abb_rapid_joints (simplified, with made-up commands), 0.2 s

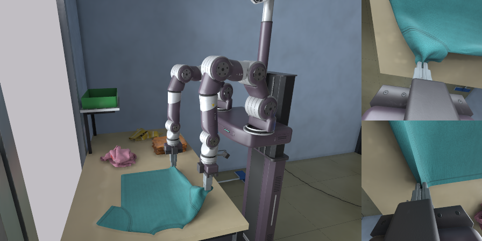R joints -17 48 27 101 0 4 -72, 381 -91 41, 0 0 -100, 100 -1 0, 5. L joints 7 27 43 114 -1 -5 -7, 308 219 83, 1 0 -100, -1 -100 0, 3. Torso joints 793. Base. Camera 644 975 639, -26 -92 -30, -96 28 0
T_ROB_R: MoveAbsJ [-17.0,47.5,27.1,101.1,-0.1,4.4,-72.2], v10, fine, tool0;
T_ROB_R: g_MoveTo 5.1;
T_ROB_L: MoveAbsJ [7.0,26.8,43.3,114.3,-0.6,-4.9,-6.9], v10, fine, tool0;
T_ROB_L: g_MoveTo 3.2;
Set_torso [792.9];
Set_base [0.0,0.0,0.0];

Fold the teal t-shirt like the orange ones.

T_ROB_R: MoveAbsJ [-16.6,47.3,27.1,99.5,-0.2,6.2,-72.5], v50, fine, tool0;
T_ROB_R: g_MoveTo 6.7;
T_ROB_L: MoveAbsJ [6.2,27.1,38.8,112.6,0.3,1.2,-7.1], v200, fine, tool0;
T_ROB_L: g_MoveTo 0.0;
Set_torso [795.1];
Set_base [0.0,0.1,0.0];
